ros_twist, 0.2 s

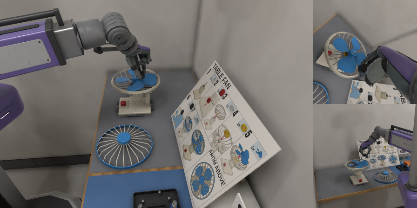R 481 423 215, 26 2 -96, -9 100 -1, 21, tips 15 30 121, 24 65 123, 6 65 122, -8 28 65, -17 31 57. Camera 717 -220 596, -21 77 -61, 96 27 1

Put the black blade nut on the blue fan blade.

twist: {linear: {x: -0.122, y: 0.159, z: 0.078}, angular: {x: 0.00, y: -0.01, z: 0.65}}
gripper: {position: 0.006}
thumb: {thumb_x: 0.000, thumb_y: 0.000, thumb_z: 0.000}
index: {index_x: 0.000, index_y: 0.000, index_z: 0.000}
middle: {middle_x: 0.000, middle_y: 0.000, middle_z: 0.000}
ring: {ring_x: 0.000, ring_y: 0.000, ring_z: 0.000}
little: {little_x: 0.000, little_y: 0.000, little_z: 0.000}
